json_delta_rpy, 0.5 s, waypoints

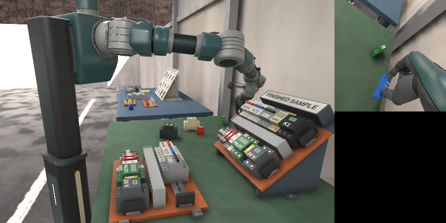R 628 -403 90, 0 -1 -100, 79 61 -1, 9, tips 15 29 124, 15 62 126, 6 44 67, -10 40 59, -21 40 54. Base. Camera -430 -677 390, 79 55 -27, 57 -82 0

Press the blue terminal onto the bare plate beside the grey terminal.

{"arm": {"position": {"x": -82.9, "y": -45.4, "z": 40.6}, "rotation": {"roll": 0.5, "pitch": 0.0, "yaw": -6.4}, "grip": 0.00, "thumb": {"thumb_x": 1.3, "thumb_y": 17.3, "thumb_z": -4.9}, "index": {"index_x": 2.6, "index_y": -16.6, "index_z": -5.2}, "middle": {"middle_x": 0.1, "middle_y": 1.1, "middle_z": -4.4}, "ring": {"ring_x": -0.1, "ring_y": 0.9, "ring_z": -2.3}, "little": {"little_x": -0.6, "little_y": 1.4, "little_z": -2.6}}, "base": {"forward": -0.1, "left": 0.0, "turn_left": 0.0}}
